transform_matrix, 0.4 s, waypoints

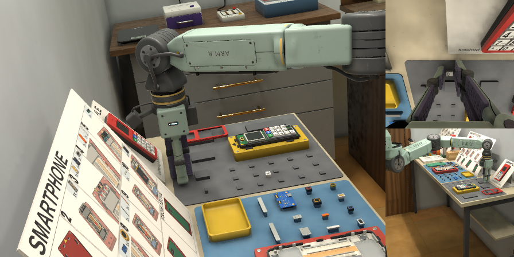R 857 30 784, 0 0 -100, 7 -100 0, 20. Base. Camera 801 934 1259, 2 -92 -39, -99 4 -14
matrix: 0.998 0.066 0.000 0.857 0.066 -0.998 0.002 0.030 0.001 -0.002 -1.000 0.784; gripper: 0.020
base: 0.000 0.000 0.000

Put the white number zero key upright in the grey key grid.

matrix: 0.998 0.066 0.000 0.857 0.066 -0.998 0.002 0.030 0.001 -0.002 -1.000 0.787; gripper: 0.012
